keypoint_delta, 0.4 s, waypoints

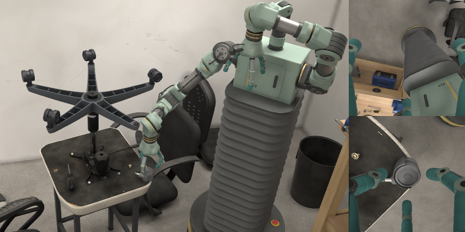R -6 1389 1619, 0 100 -1, 63 -1 -78, 68, tips 0 -42 147, 36 21 147, -36 21 147. L 336 805 1489, 0 100 0, -88 0 47, 142, tips 0 82 147, 71 -41 147, -71 -41 147. Camera 2167, 5 56 83, 100 -8 0

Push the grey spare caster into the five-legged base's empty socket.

R501547499501498504498500501t500500500i500500500m500500500 L500500500500500500500500500
